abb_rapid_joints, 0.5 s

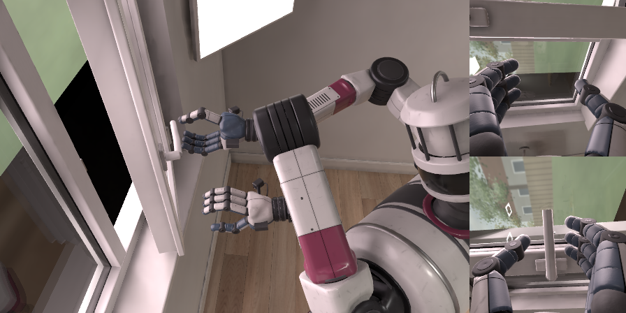R joints 105 10 81 96 2 34 104, 596 217 1369, 64 77 0, 1 0 -100, 47, tips 0 -33 145, 23 31 147, 0 31 147, -23 31 147. L joints 141 -6 33 139 82 99 -8, 426 270 1237, 60 79 -12, -11 -7 -99, 76, tips 0 48 145, 23 -46 147, 0 -46 147, -23 -46 147. Torso joints 338. Camera -41 527 1986, 57 -40 -72, -61 -79 -4
T_ROB_R: MoveAbsJ [104.7,10.3,80.9,96.0,2.0,33.8,103.7], vmax, fine, tool0;
T_ROB_R: g_MoveTo 46.8;
T_ROB_R: Set_thumb [0.0,-33.3,144.8];
T_ROB_R: Set_index [23.0,31.3,146.6];
T_ROB_R: Set_middle [0.0,31.3,146.6];
T_ROB_R: Set_ring [-23.0,31.3,146.6];
T_ROB_L: MoveAbsJ [140.5,-6.4,33.2,139.3,82.1,98.6,-8.4], vmax, fine, tool0;
T_ROB_L: g_MoveTo 76.1;
T_ROB_L: Set_thumb [0.0,47.6,144.9];
T_ROB_L: Set_index [23.0,-46.2,146.6];
T_ROB_L: Set_middle [0.0,-46.2,146.6];
T_ROB_L: Set_ring [-23.0,-46.2,146.6];
Set_torso [337.7];

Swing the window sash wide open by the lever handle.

T_ROB_R: MoveAbsJ [104.7,8.9,80.8,94.4,2.4,33.9,103.6], vmax, fine, tool0;
T_ROB_R: g_MoveTo 39.8;
T_ROB_R: Set_thumb [0.0,-28.3,144.9];
T_ROB_R: Set_index [23.0,26.3,146.6];
T_ROB_R: Set_middle [0.0,26.2,146.6];
T_ROB_R: Set_ring [-23.0,26.3,146.6];
T_ROB_L: MoveAbsJ [140.5,-6.4,33.2,139.3,82.2,98.6,-8.4], vmax, fine, tool0;
T_ROB_L: g_MoveTo 76.8;
T_ROB_L: Set_thumb [0.0,48.0,144.9];
T_ROB_L: Set_index [23.0,-45.8,146.6];
T_ROB_L: Set_middle [0.0,-45.9,146.6];
T_ROB_L: Set_ring [-23.0,-45.8,146.6];
